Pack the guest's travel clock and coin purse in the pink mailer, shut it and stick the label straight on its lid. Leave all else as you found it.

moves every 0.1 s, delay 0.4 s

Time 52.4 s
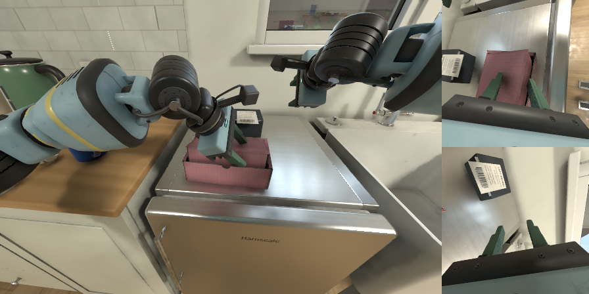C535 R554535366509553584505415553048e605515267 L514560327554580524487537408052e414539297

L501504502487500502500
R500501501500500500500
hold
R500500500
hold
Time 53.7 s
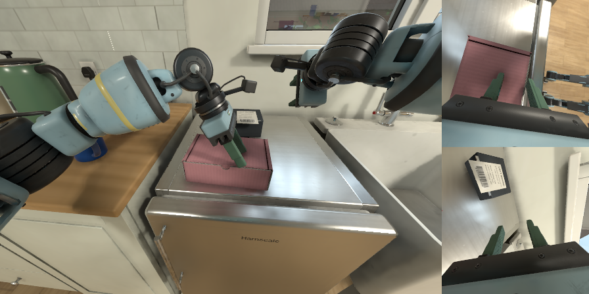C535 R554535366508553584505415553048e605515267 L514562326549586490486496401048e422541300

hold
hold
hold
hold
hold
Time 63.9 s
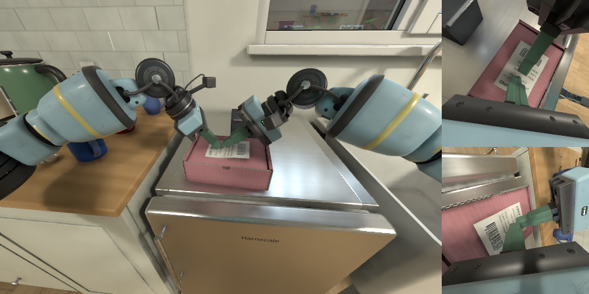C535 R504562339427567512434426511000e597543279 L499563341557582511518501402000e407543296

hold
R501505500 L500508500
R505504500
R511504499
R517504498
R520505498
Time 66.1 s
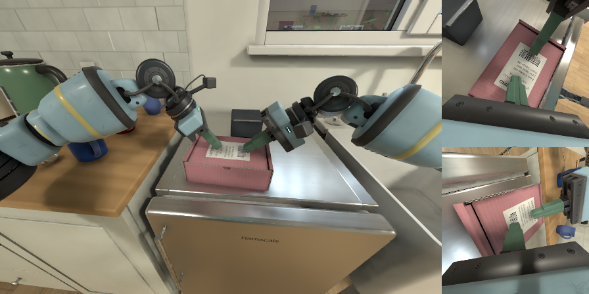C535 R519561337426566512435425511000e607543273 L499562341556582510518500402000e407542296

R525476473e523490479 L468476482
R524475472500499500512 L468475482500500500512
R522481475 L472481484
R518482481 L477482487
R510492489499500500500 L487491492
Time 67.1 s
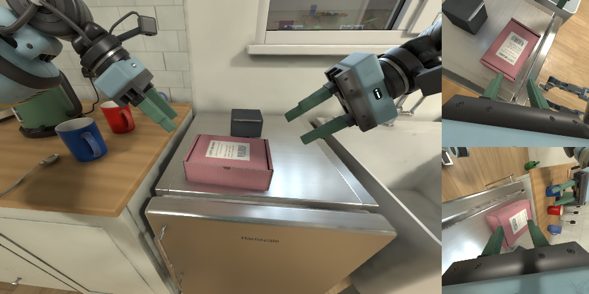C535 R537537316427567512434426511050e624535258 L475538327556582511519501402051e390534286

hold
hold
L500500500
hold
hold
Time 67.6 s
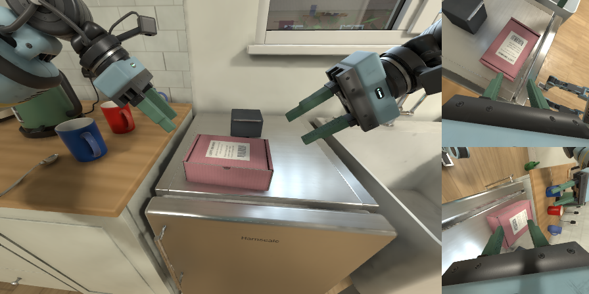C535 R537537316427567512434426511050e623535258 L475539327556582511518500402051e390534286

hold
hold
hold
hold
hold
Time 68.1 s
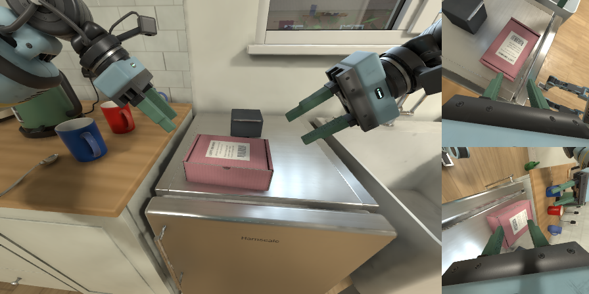C535 R537537316427567512434426511050e623535258 L475539327556582511518500402051e390534286

done
